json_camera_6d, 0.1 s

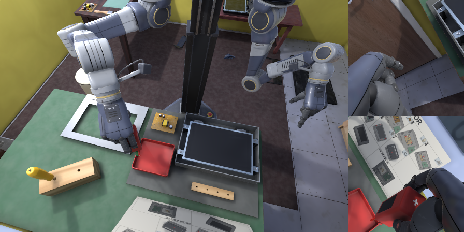R -128 63 507, -1 51 86, 29 82 -49, 36, tips 15 20 124, 23 71 125, 6 71 125, -10 43 56, -22 42 51. L 503 -13 714, 0 51 86, 7 -86 51, 72, tips 15 12 123, 15 -106 123, 6 -44 74, -10 -40 66, -21 -39 60. Base. Camera 1576, 1 -52 -86
{"right": {"position": [-0.128, 0.063, 0.507], "rotation": [0.958, -0.242, 0.152, 0.286, 0.823, -0.492], "gripper": 0.036, "thumb": [0.015, 0.020, 0.124], "index": [0.023, 0.071, 0.125], "middle": [0.006, 0.071, 0.125], "ring": [-0.010, 0.043, 0.056], "little": [-0.022, 0.042, 0.051]}, "left": {"position": [0.503, -0.013, 0.714], "rotation": [-0.997, -0.065, 0.033, 0.073, -0.856, 0.512], "gripper": 0.072, "thumb": [0.015, 0.012, 0.123], "index": [0.015, -0.106, 0.123], "middle": [0.006, -0.044, 0.074], "ring": [-0.010, -0.040, 0.066], "little": [-0.021, -0.039, 0.060]}, "base": [0.000, 0.000, 0.000]}

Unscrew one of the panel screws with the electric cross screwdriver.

{"right": {"position": [-0.075, 0.055, 0.514], "rotation": [0.964, -0.226, 0.138, 0.265, 0.830, -0.491], "gripper": 0.021, "thumb": [0.018, 0.060, 0.109], "index": [0.021, 0.052, 0.120], "middle": [0.005, 0.051, 0.117], "ring": [-0.010, 0.043, 0.056], "little": [-0.021, 0.041, 0.051]}, "left": {"position": [0.504, -0.013, 0.714], "rotation": [-0.997, -0.065, 0.033, 0.073, -0.856, 0.513], "gripper": 0.072, "thumb": [0.015, 0.013, 0.123], "index": [0.015, -0.106, 0.124], "middle": [0.006, -0.044, 0.074], "ring": [-0.010, -0.040, 0.067], "little": [-0.021, -0.039, 0.060]}, "base": [0.000, 0.000, 0.000]}
